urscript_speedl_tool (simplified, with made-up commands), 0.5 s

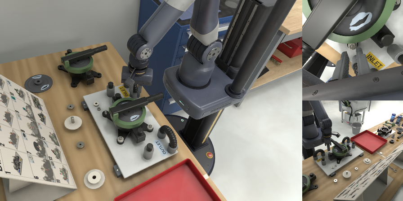R 22 671 638, 0 100 0, -100 0 0, 18. Base. Camera 740, 10 74 67, 99 -13 0

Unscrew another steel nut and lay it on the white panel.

speedl(in_tool([0.000, 0.000, 0.035, 0.00, 0.00, 0.00]), a=5)
rq_move(214)
set_base([0.000, 0.000, 0.000])
